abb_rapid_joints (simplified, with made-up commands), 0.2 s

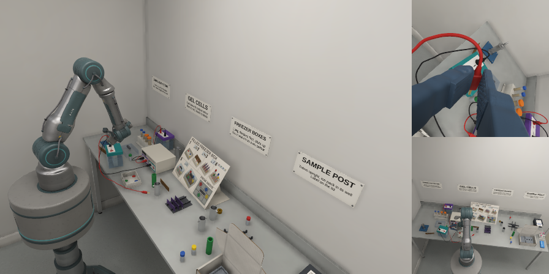R joints -10 26 138 90 56 -18, 382 268 1136, 1 84 -54, 81 31 50, 11. Torso joints 348. Base. Camera -20 -1203 1920, 55 70 -45, 81 -58 8
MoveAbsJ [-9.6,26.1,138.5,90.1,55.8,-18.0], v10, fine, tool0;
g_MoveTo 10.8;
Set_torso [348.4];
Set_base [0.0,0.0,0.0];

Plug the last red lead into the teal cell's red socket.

MoveAbsJ [-11.9,29.3,137.0,94.1,57.6,-11.6], v150, fine, tool0;
g_MoveTo 0.0;
Set_base [0.0,-0.1,0.0];
